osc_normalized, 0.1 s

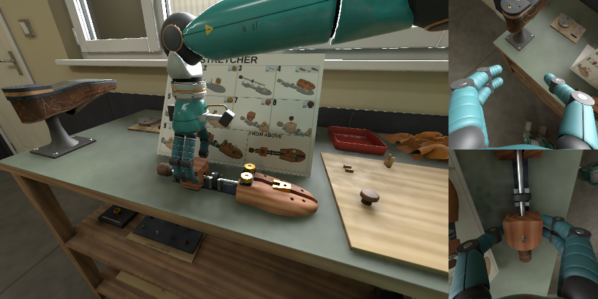R 520 11 45, -2 0 -100, -91 41 1, 53, tips 0 -35 145, 12 35 146, -12 35 147. L 507 349 259, 60 16 -79, 26 -97 0, 69, tips 0 44 145, 12 -43 147, -12 -43 147. Base. Head -7 28. Camera 197 -11 254, 88 -11 -46, -12 -99 0

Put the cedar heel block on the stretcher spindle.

[-0.001, 0.000, -0.013, 0.000, 0.000, 0.000, 0.40, 0.000, 0.000, 0.000, 0.000, 0.000, 0.000, 0.000, 0.000, 0.000, 0.000, 0.000, 0.000, 0.000, 0.000, 0.000, -0.11, 0.000, 0.000, 0.000, 0.000, 0.000, 0.000, 0.000, 0.000, 0.000, 0.000, 0.000, 0.000, 0.000, 0.000]
